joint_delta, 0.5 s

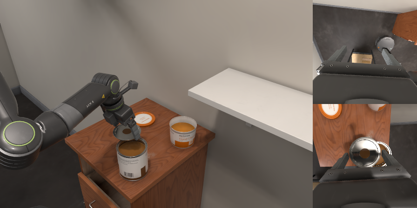R joints -9 58 113 53 -77 15, 405 -457 159, 29 2 -96, 4 -100 -1, 102. L joints -52 146 23 -17 104 138, 470 641 610, 0 0 -100, 0 -100 0, 110. Torso joints 935. Camera -31 -1058 723, 59 61 -53, 71 -70 -1

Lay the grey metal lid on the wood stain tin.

R456547439543589452492 L499501499501500500500
